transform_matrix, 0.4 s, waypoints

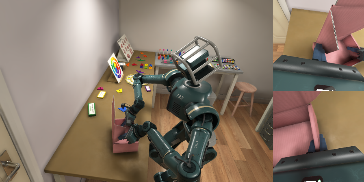R 443 -97 29, 55 4 -84, 4 -100 -2, 9. L 465 139 141, 70 -33 -63, -44 -90 -1, 0. Base. Camera 494 873 916, -12 -84 -52, -99 11 5
right matrix: 0.837 0.045 0.545 0.443 0.028 -0.999 0.038 -0.097 0.546 -0.016 -0.837 0.029; gripper: 0.009
left matrix: 0.568 -0.438 0.697 0.465 -0.284 -0.899 -0.334 0.139 0.773 -0.008 -0.635 0.141; gripper: 0.000
base: 0.000 0.000 0.000

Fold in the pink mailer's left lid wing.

right matrix: 0.833 0.041 0.552 0.444 0.032 -0.999 0.026 -0.098 0.552 -0.004 -0.834 0.026; gripper: 0.005
left matrix: 0.617 -0.229 0.753 0.480 -0.144 -0.973 -0.178 0.093 0.774 0.001 -0.633 0.140
